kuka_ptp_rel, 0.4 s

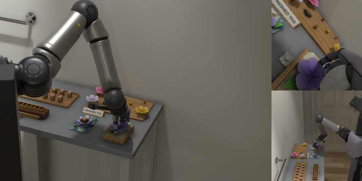R joints 127 31 -58 130 -48 59 29, 232 -453 827, 0 0 -100, 86 -51 0, 37, tips 12 6 105, 12 73 105, 5 37 56, -8 35 50. Torso joints 759. Base. Camera -1149 -189 1753, 86 -20 -48, -19 -98 5

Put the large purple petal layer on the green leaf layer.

PTP_REL {A1 0.81, A2 -0.82, A3 -0.95, A4 0.50, A5 -0.83, A6 -0.14, A7 0.73}
GRIP(39.7)
SET_thumb({thumb_x -0.2, thumb_y -7.4, thumb_z -0.1})
SET_index({index_x -0.4, index_y 7.8, index_z -0.2})
